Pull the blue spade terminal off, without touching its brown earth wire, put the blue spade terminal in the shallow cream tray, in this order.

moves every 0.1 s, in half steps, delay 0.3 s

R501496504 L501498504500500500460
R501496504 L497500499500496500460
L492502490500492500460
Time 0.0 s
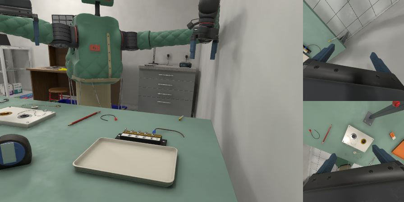C515 R393500399500600500412500452110e276462447 L557505457500600500588500548110e589466579

L480506473500480500460
L470512455500466500460
L461518442500454500460
L453520432498442501460
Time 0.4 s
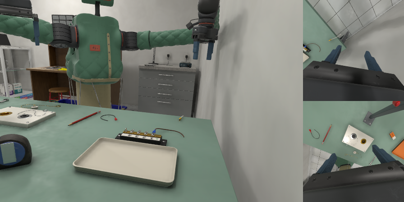C515 R393500400500600500413500452110e276462447 L556506455500600500585500553070e589466578

L450520429497434499460
L450518430499432498460e459498413
L452518434500432500466
L454518435498430501500
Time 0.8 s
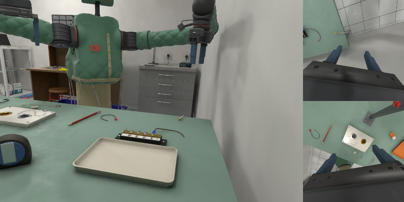C515 R393500399500600500413500452110e277462447 L547510441500600500559500581058e584467564

L459518436498432501500
L457518437498432501500
L457520437497430499500
L457520439499430498500
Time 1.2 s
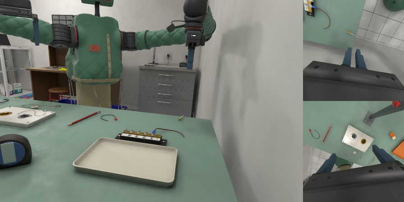C515 R393500400500600500413500452110e277463447 L536515426500600501510499599013e576466549

L457518439500434500500
L455520437498432501500
L455522437497432499500
L454526435497432499500e431516422
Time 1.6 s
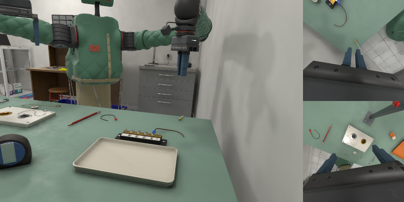C515 R393500399500600500413500452110e277462447 L527520411500600501459499591013e567467534

L453532432498432501500e425520424
L453538432498432501500
L458542440499442498500
L466538450497454499500
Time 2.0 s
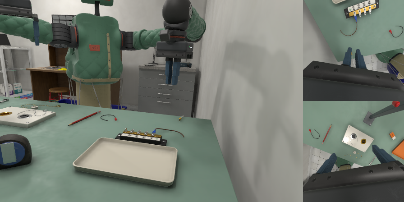C515 R393500399500600500413500452110e276462447 L516526396500600500419500558013e555469520

L477530466498472501500
L485524480
L492514488
L495506493
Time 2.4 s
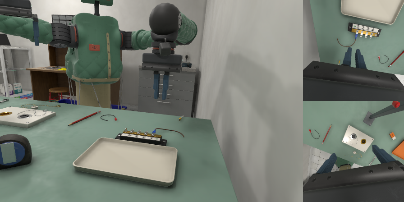C515 R393500399500600500413500452110e277462447 L508535383500600500402500522013e541474508

L497502497
L498502501
L498500501
hold
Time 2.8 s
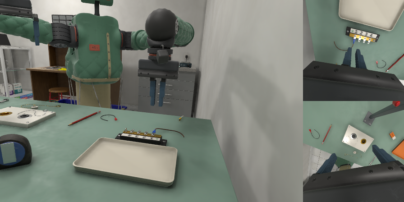C515 R393500400500600500413500452110e277462447 L506538380500600500402500520013e537476504

L501498502
hold
hold
hold
hold
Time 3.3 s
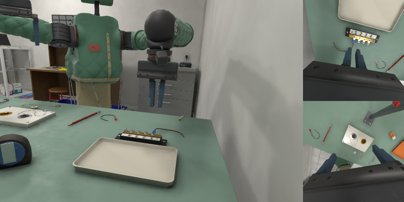C515 R393500400500600500413500452110e277462447 L505539379500600500402500520013e536477504

L499496504
L500494506
L500494506
hold
L501496504
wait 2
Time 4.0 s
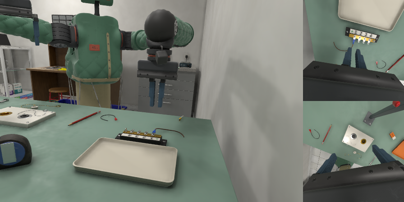C515 R393500400500600500413500452110e277462447 L505539380500600500402500520013e536476504

L501506502
L501518502
L499540503
L499560503499498498500
L501568502
L500558500
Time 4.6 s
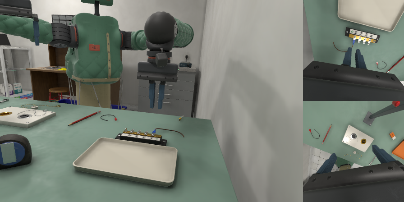C515 R393500400500600500413500452110e277462447 L505541380500600500402500520013e536478504

L499544503
L499526504
L501514504
L501508504
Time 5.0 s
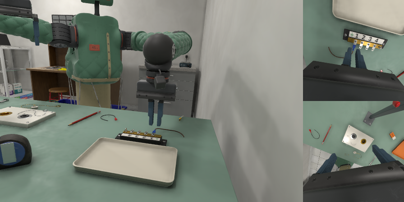C515 R393500399500600500413500452110e277462447 L505555379500600500402500519013e535485503

hold
hold
L501496502500500500487
hold
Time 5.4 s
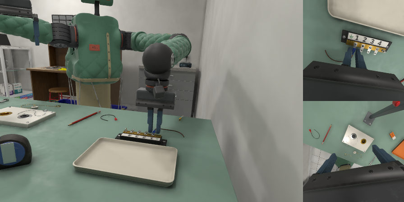C515 R393500400500600500413500452110e277462447 L505560379500600500402501519013e535487503

hold
hold
hold
hold
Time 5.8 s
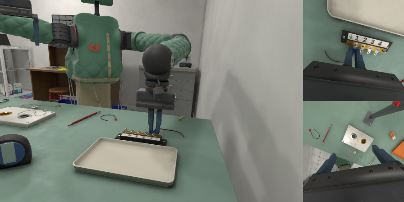C515 R393500400500600500413500452110e277462447 L505560379501600500402500519009e534488503

L502496512
L505496520
L506496530
L506496536
L507496540
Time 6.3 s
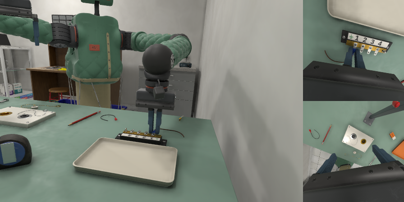C515 R393500399500600500413500452110e277462447 L505560379500600499402501519009e535487503

L507492540
L507474532
L503454520
L496430506
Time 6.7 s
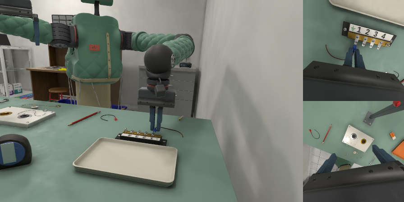C515 R393500400500600500413500451110e277462447 L507560386501600499402501519008e541487507

L491412493
L485412486
L484426484
L487444488
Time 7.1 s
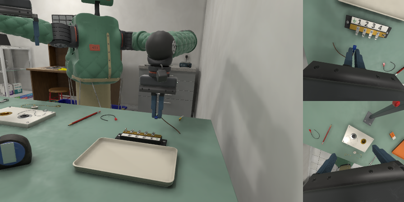C515 R393500399500600500412500452110e276462447 L506548388500600500402500519008e545482510

L494466494
L499482498
hold
hold
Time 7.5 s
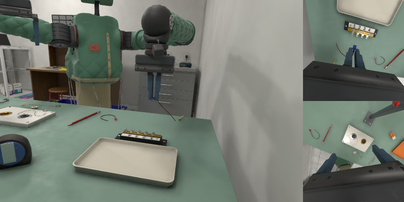C515 R393500400500600500413500452110e277462447 L503534385501600500402501519008e541474507

hold
hold
hold
hold
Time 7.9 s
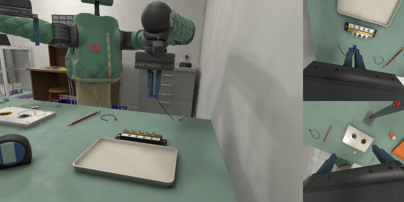C515 R393500400500600500413500452110e277462447 L503533384500600500402500519008e540473507

hold
L494498496498502501500
L487496486
L472496469496506501500
L459496455492508503500
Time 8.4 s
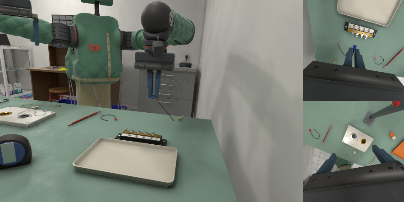C515 R393500400500600500413500452110e277462447 L503533384501600500402501519008e540473507

L447498440491512503500
L441496429488514502500
L436496425486516503500
L438498426486516503500
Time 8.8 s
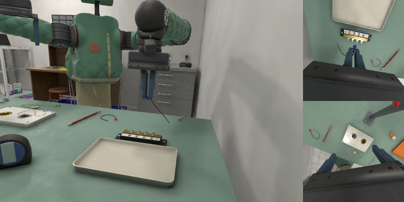C515 R393500400500600500413500452110e277462447 L497533377499600497403500523008e533474502

L440510430487516505500
L445524439489514504500
L457548456488512502500
L474564473490510501500
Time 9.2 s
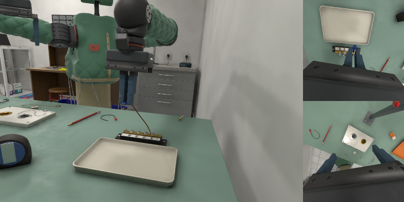C515 R393500399500600500413500451110e277462447 L484534360496599490406500534008e514477491

L490574491494506502500
R503496503 L496574501
L500562506
L501544508
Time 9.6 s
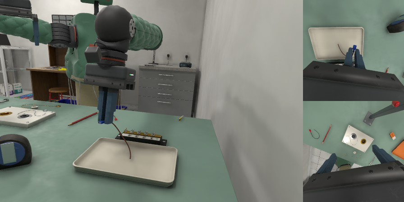C515 R392500399500600500413500452110e277462447 L474544349492598483410500543008e497484485

L501530508
R499496504 L501518508
L499510509
L499506509
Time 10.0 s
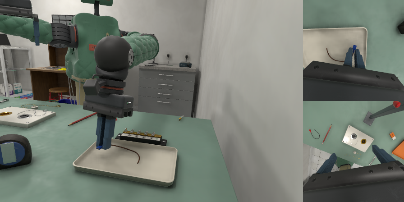C515 R393500399500600500413500452110e277462447 L474558348491598483410500544008e494492485

hold
hold
hold
L501494508500502500520
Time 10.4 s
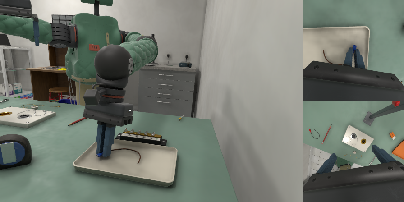C515 R393500400500600500413500452110e277462447 L474562348491598482410500544008e493494485

hold
hold
hold
L501488510
L500476511
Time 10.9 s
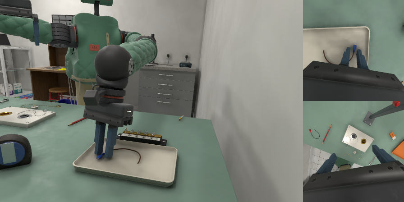C515 R393500400500600500413500452110e277462447 L474562348491598483411500545029e492494484

L501452508
L498424507
L498406507
L501402508
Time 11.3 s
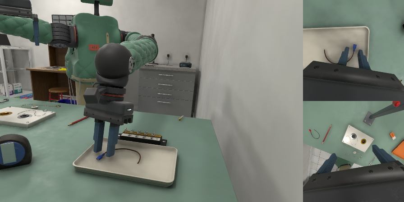C515 R393500400500600500413500452110e277462447 L474560348491598483411500545028e493493485

L503416508
L503444508
L500466506
hold
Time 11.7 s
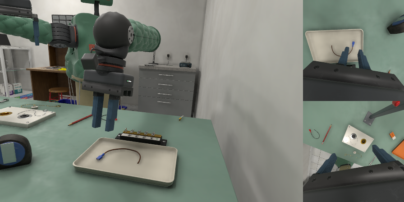C515 R392500400500600500413500452110e277462447 L474542348491598483411500545028e496483485

hold
hold
hold
hold
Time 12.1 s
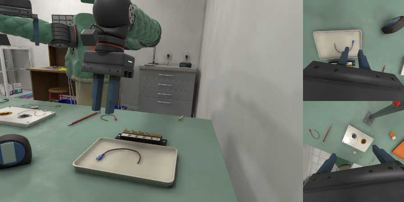C515 R393500400500600500413500452110e277462447 L474535348491598483411500545028e496479485

hold
hold
hold
hold
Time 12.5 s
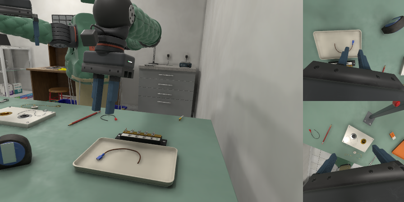C515 R393500400500600500413500452110e277462447 L474535348491598483411500545028e496479485

hold
hold
hold
hold
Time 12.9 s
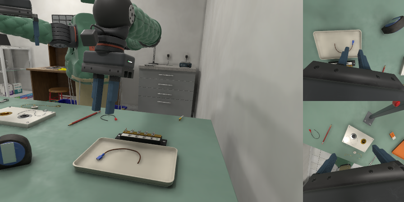C515 R393500400500600500413500452110e277462447 L474535348491598483411500545028e496479485

done
